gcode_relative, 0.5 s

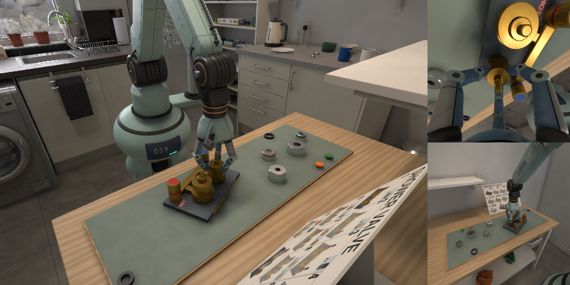R 419 47 78, -1 0 -100, -92 -39 1, 36, tips 0 -27 146, 22 12 146, -22 13 146. Base. Camera 901 -203 469, -77 39 -51, 46 89 -2

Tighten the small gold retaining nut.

G91 G1 X0.0 Y0.0 Z0.0 A0.1 B-0.1 C-2.9 S21.1
M100 (middle) -0.6 -1.2 0.2
